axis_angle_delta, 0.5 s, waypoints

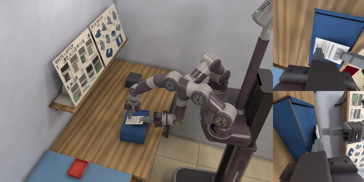R 492 0 899, 98 -1 -21, 21 0 98, 0. L 582 3 914, 13 0 -99, -99 0 -13, 0. Base. Camera 378 1297 2174, 10 -77 -62, -99 -16 4

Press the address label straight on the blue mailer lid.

right position: 0.0 0.0 0.0
left position: 0.1 0.0 -2.7; rotation: 0.20 0.98 -0.09 0.1; gripper: 0.0
base: 0.0 0.0 0.0
